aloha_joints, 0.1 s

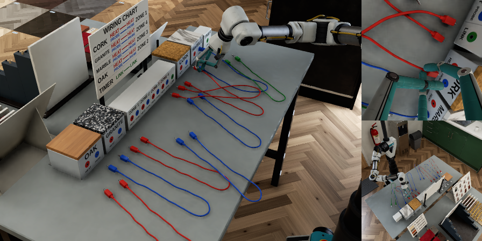R joints 61 49 -58 104 47 -88 62, 708 -330 49, 43 -14 -89, 85 -27 46, 24, tips 0 37 173, 8 6 199, -6 6 200. Torso joints 331. Base. Camera 284 1056 936, 27 -73 -62, -94 -35 0
[1.062, 0.860, -1.015, 1.807, 0.817, -1.541, 1.087, 0.14, 0.000, 0.037, 0.173, 0.008, 0.006, 0.199, -0.006, 0.006, 0.200, 0.331, 0.000, 0.000, 0.000]

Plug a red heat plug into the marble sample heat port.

[1.065, 0.963, -0.972, 1.767, 0.921, -1.448, 0.888, 0.14, 0.000, 0.037, 0.172, -0.007, 0.004, 0.194, 0.009, 0.004, 0.194, 0.331, 0.000, 0.000, 0.000]
